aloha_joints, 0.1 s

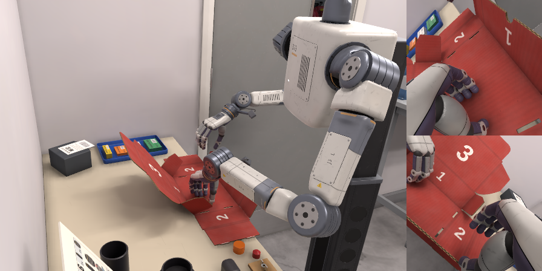R joints -46 24 20 129 58 -40 -35, 314 -299 93, 25 10 -96, 88 38 27, 47, tips 15 16 124, 21 78 126, 4 78 125, -12 79 122, -28 80 109. L joints 20 19 -61 100 40 -59 -22, 364 -58 17, 1 0 -100, -19 98 0, 44, tips 15 -19 124, 21 -78 125, 4 -77 125, -12 -78 121, -27 -80 109. Torso joints 790. Base. Camera 580 951 710, -17 -90 -41, -98 17 4
[0.358, 0.339, -1.056, 1.753, 0.701, -1.021, -0.382, 0.46, 0.015, -0.019, 0.124, 0.021, -0.078, 0.125, 0.004, -0.077, 0.125, -0.012, -0.078, 0.121, -0.027, -0.080, 0.109, -0.800, 0.427, 0.343, 2.258, 1.014, -0.704, -0.616, 0.49, 0.015, 0.016, 0.124, 0.021, 0.078, 0.126, 0.004, 0.078, 0.125, -0.012, 0.079, 0.122, -0.028, 0.080, 0.109, 0.790, 0.000, 0.000, 0.000]

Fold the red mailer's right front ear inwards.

[0.348, 0.343, -1.061, 1.723, 0.706, -0.998, -0.402, 0.47, 0.015, -0.017, 0.124, 0.021, -0.077, 0.125, 0.004, -0.077, 0.125, -0.012, -0.078, 0.121, -0.027, -0.080, 0.109, -0.786, 0.434, 0.294, 2.159, 1.090, -0.619, -0.727, 0.49, 0.015, 0.016, 0.124, 0.021, 0.078, 0.126, 0.004, 0.078, 0.125, -0.012, 0.079, 0.122, -0.028, 0.080, 0.110, 0.790, 0.000, 0.000, 0.000]
